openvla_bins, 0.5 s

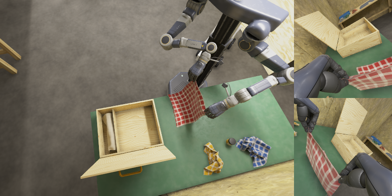R 337 -127 1128, -5 57 82, -68 59 -45, 0, tips 12 41 126, 18 50 125, 3 49 125, -13 47 122, -28 49 109. L 395 91 1049, -20 37 91, 87 -36 34, 0, tips 15 -40 125, 22 -51 126, 4 -47 125, -12 -47 121, -28 -49 110. Base. Camera 2060, 0 -39 -92

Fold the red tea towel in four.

157 133 160 129 127 125 0 128 128 128 128 128 128 128 128 128 128 128 128 128 128 128 158 134 159 129 128 125 0 128 128 128 128 128 128 128 128 128 128 128 128 128 128 128 128 128 128
